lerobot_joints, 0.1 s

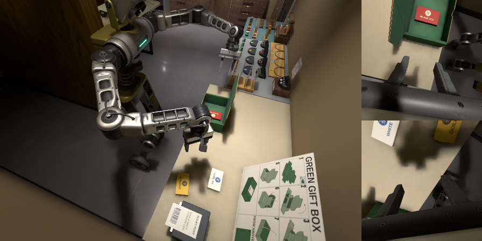R joints 79 56 -80 87 84 -90 83, 486 -332 944, 0 0 -100, -80 -60 0, 74. L joints 94 42 -95 77 116 -74 -58, 530 166 1009, -1 -44 -90, -100 0 1, 49. Torso joints 434. Base. Camera 524 -701 1574, -18 60 -78, 95 31 2
{"right_j1.pos": 78.6, "right_j2.pos": 56.5, "right_j3.pos": -80.3, "right_j4.pos": 87.1, "right_j5.pos": 83.8, "right_j6.pos": -90.0, "right_j7.pos": 83.3, "right_grip.pos": 67, "left_j1.pos": 94.2, "left_j2.pos": 42.0, "left_j3.pos": -95.1, "left_j4.pos": 77.2, "left_j5.pos": 115.8, "left_j6.pos": -74.2, "left_j7.pos": -58.2, "left_grip.pos": 45, "t1.pos": 433.9, "forward.pos": 0.0, "left.pos": 0.0, "turn_left.pos": 0.0}

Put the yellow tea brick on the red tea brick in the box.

{"right_j1.pos": 77.3, "right_j2.pos": 61.0, "right_j3.pos": -78.9, "right_j4.pos": 83.1, "right_j5.pos": 83.9, "right_j6.pos": -89.3, "right_j7.pos": 83.5, "right_grip.pos": 67, "left_j1.pos": 94.2, "left_j2.pos": 42.0, "left_j3.pos": -95.1, "left_j4.pos": 77.2, "left_j5.pos": 115.8, "left_j6.pos": -74.3, "left_j7.pos": -58.2, "left_grip.pos": 45, "t1.pos": 433.8, "forward.pos": 0.0, "left.pos": 0.0, "turn_left.pos": 0.0}
